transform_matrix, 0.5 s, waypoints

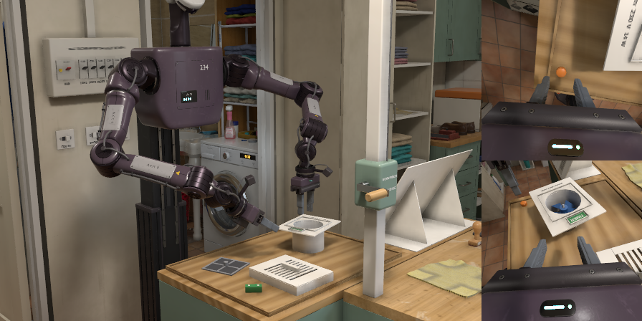R 492 -9 106, 17 80 -58, 98 -21 0, 55. L 403 255 82, 0 0 -100, 12 -99 0, 43. Base. Camera 1708 -1192 648, -74 65 -20, 66 75 -2
right matrix: 0.126 0.977 0.171 0.492 0.561 -0.212 0.800 -0.009 0.818 -0.005 -0.575 0.106; gripper: 0.055
left matrix: 0.992 0.124 0.001 0.403 0.124 -0.992 0.001 0.255 0.001 -0.001 -1.000 0.082; gripper: 0.043
base: 0.000 0.000 0.000

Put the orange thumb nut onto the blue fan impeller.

right matrix: 0.126 0.977 0.171 0.492 0.561 -0.212 0.800 -0.010 0.818 -0.005 -0.575 0.107
left matrix: 0.992 0.124 0.001 0.400 0.124 -0.992 0.002 0.255 0.001 -0.002 -1.000 0.024
